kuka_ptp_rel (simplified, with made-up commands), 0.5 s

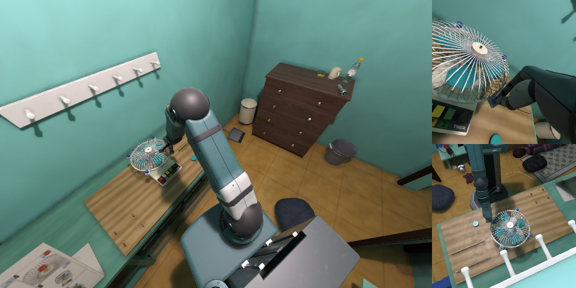R joints -5 38 111 -6 1, 624 67 957, 1 1 -100, 100 7 1, 0, tips 15 40 124, 17 51 125, 7 44 69. Torso joints 719. Base. Camera -1 131 1666, 54 -35 -76, -54 -84 0

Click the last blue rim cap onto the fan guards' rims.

PTP_REL {A1 -0.01, A2 -4.15, A3 1.53, A4 2.35, A5 -1.17}
GRIP(1.6)
SET_thumb({thumb_x -1.1, thumb_y -15.7, thumb_z 2.0})
SET_index({index_x -2.5, index_y 17.4, index_z 2.2})
SET_middle({middle_x 0.0, middle_y 0.0, middle_z 4.7})
